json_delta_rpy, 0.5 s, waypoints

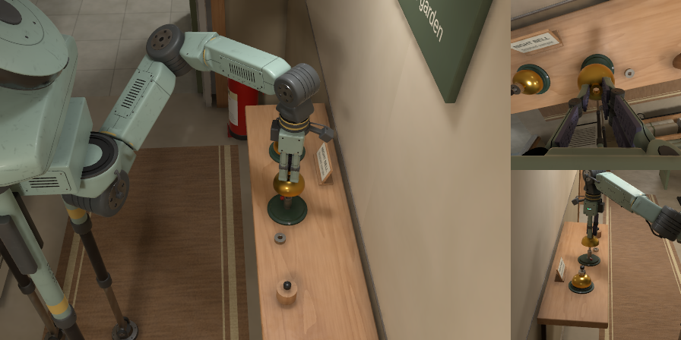R 658 39 139, 0 0 -100, -24 -97 0, 20. Camera 522 -790 1049, 5 67 -74, 100 -6 1

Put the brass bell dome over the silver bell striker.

{"arm": {"position": {"x": -0.3, "y": -4.8, "z": -6.8}, "rotation": {"roll": -0.2, "pitch": -0.3, "yaw": 0.0}, "grip": 0.00}}
